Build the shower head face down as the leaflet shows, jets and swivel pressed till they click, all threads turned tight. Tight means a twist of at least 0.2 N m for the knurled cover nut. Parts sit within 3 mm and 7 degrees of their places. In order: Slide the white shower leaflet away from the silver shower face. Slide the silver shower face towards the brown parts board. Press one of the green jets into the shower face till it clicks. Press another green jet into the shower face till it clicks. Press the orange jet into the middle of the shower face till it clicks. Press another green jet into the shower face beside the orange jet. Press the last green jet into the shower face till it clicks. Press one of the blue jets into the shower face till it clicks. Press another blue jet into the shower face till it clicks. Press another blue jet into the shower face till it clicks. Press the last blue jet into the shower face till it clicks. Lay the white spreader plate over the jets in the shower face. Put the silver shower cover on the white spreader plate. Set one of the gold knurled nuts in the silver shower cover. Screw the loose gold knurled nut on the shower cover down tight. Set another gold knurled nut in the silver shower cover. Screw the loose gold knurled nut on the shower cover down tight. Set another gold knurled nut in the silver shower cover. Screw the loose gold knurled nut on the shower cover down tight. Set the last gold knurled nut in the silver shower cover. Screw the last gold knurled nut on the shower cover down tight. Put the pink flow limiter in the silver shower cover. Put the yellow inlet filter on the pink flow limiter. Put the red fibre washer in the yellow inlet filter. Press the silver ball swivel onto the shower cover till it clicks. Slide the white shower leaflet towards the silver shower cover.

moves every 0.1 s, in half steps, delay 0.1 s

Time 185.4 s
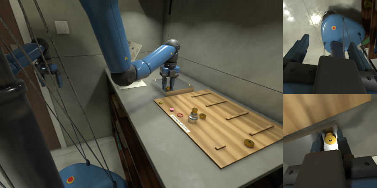C527 R544578430500600500404500472034e487537375 L373579438500600500600500491094e367532359

R500498500500392500500
R500498500500392500500
R500500500500390500500
R500500500500392500500
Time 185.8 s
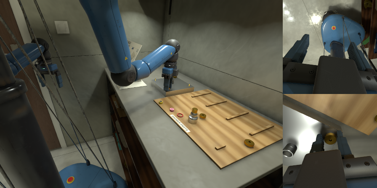C527 R544578430500600500456500410034e487537375 L373579438500600500600500491094e367532359

R500500500500392500500
R500500500500390500500
R500500500500390500500
R500498500500392500500
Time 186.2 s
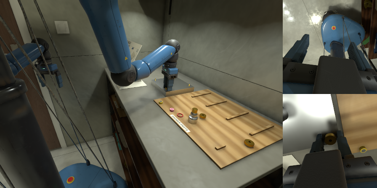C527 R544579430500600500547500412034e487537375 L373579438500600500600500491094e367532359

R501498498500392500500
R501500498500392500500
R500500500498392499500
R500500500498392499500
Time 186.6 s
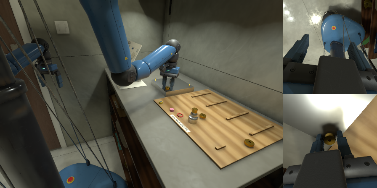C527 R544578430500600500594500465034e488537375 L373579438500600500600500491094e367532359

R498500499500392500500
R498500499500392500500
R500498500500390500500
R500498500500390500500
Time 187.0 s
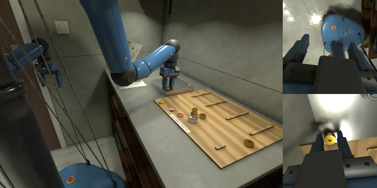C527 R544579430500600500589500546034e487537375 L373579438500600500600500491094e367532359

R500500500500392500500
R500500500500392500500
R500500500500392500500
R500500500500392500500
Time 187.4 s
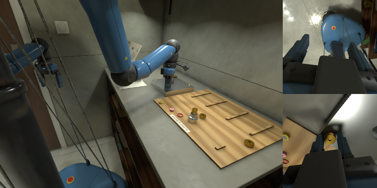C527 R544578430500600500525500597034e488537376 L373579438500600500600500491094e367532359

R500500500500392500500
R500498500500398500500
R500498500500438500500
R500500500500480500500
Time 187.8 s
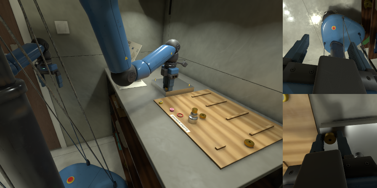C527 R544578430500600500449500586034e488537376 L373579438500600500600500491094e367532359

hold
R500500500500500500500
R500500500500500500466
hold
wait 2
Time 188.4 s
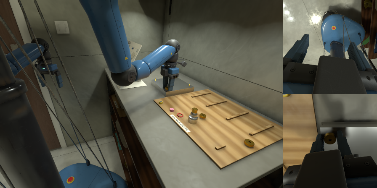C527 R544579430500600500448500585027e488537376 L373579438500600500600500491094e367532359

hold
hold
R498498499500508500500
R498498499500546500500
R498498499500588500500
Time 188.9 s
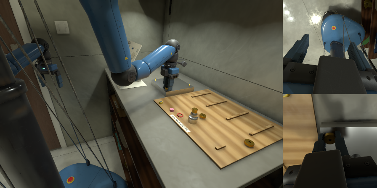C527 R544579430500600500455500589026e488537376 L373579438500600500600500491094e367532359

R500498500500604500500
R500498500500608500500
R500498500500608500500
R500498500500608500500
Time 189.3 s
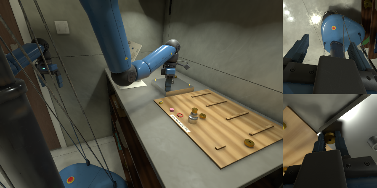C527 R544579430500600500522500598026e488537376 L373579438500600500600500491094e367532359

R499498502500610500500
R499498502500610500500
R499498502500608500500
R501498503500608500500
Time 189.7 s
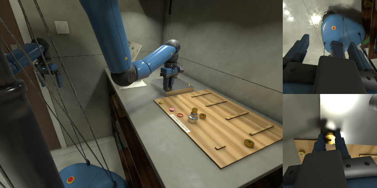C527 R544579429500600500592500540026e488537375 L373579438500600500600500491094e367532359

R501498503500608500500
R501498503500608500500
R501498503500608500500
R502498501500608500500
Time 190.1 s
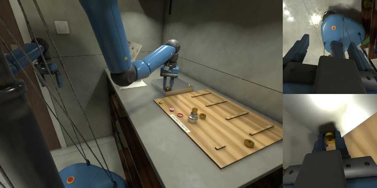C527 R543579429500600500595500469026e487537375 L373579438500600500600500491094e367532359

R503498502500610500500
R503498502500610500500
R503498502500608500500
R503498502500608500500
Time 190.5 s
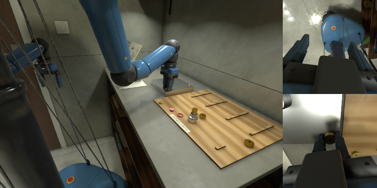C527 R543579430500600500531500405026e487537375 L373579438500600500600500491094e367532359

R503498502498610499500
R504498500498610499500
R503498499498608499500
R503498499498608499500
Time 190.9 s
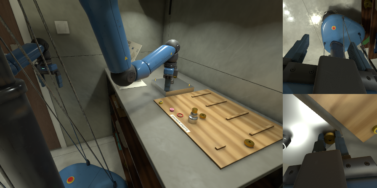C527 R543579430499600500460500408026e487537375 L373579438500600500600500491094e367532359

R503498499500608500500
R503498499500608500500
R503498499498610499500
R501498498498610499500
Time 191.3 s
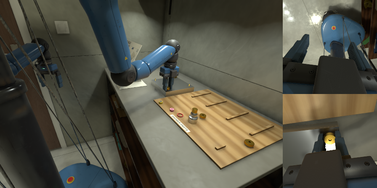C527 R543579430500600500405500467026e487537375 L373579438500600500600500491094e367532359

R501498498500608500500
R501498498500600500510
R501498498500562500508
R501498498500522500500
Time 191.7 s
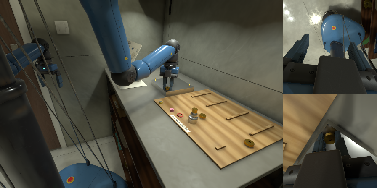C527 R544579430500600500411500546026e488537375 L373579438500600500600500491094e367532359

hold
R498498499500492500500
R498500499500454500500
R500500500500412500500
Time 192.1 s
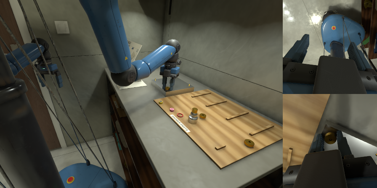C527 R544578430500600500413500549034e487537375 L373579438500600500600500491094e367532359

R500500500500394500500
R500498500500392500500
R500500500500392500500
R500500500500392500500
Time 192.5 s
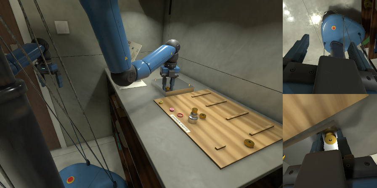C527 R544578430500600500404500472034e488537375 L373579438500600500600500491094e367532359

R500500500500390500500
R500498500500390500500
R500498500500392500500
R500500500500392500500
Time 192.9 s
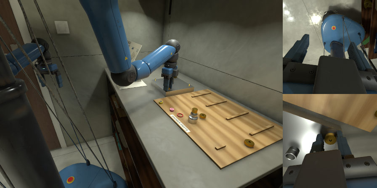C527 R544578430500600500457500410034e488537375 L373579438500600500600500491094e367532359

R500500500500392500500
R500500500500392500500
R500500500500392500500
R498500499500390500500
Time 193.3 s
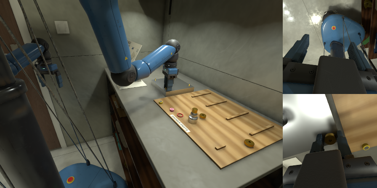C527 R544578430500600500528500404034e488537375 L373579438500600500600500491094e367532359

R498498499500390500500
R500498500500392500500
R500500500500392500500
R500500500500392500500
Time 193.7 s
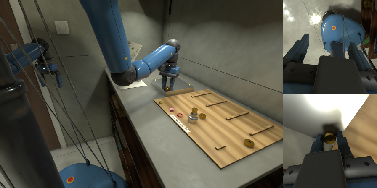C527 R544578430500600500590500456034e488537375 L373579438500600500600500491094e367532359

R500500500500392500500
R500500500500392500500
R500500500500392500500
R500498500500390500500
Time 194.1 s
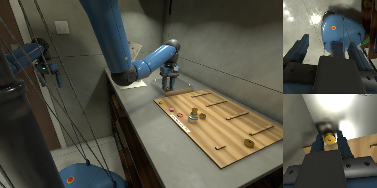C527 R544579430499600500593500537034e488537376 L373579438500600500600500491094e367532359

R500498500501390498500
R500500500501392498500
R500500500500392500500
R500500500500392500500
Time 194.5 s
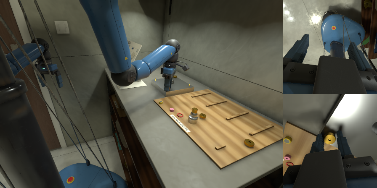C527 R544578430500600500535500594034e488537375 L373579438500600500600500491094e367532359

R500500500500392500500
R498500499500398500500
R500500500500438500500
R500500500500478500500
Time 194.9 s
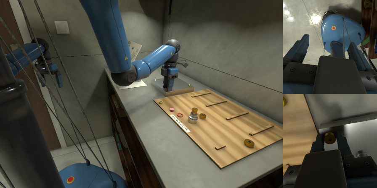C527 R544578430500600500456500590034e488537376 L373579438500600500600500491094e367532359

hold
hold
R500498500500502500466
hold
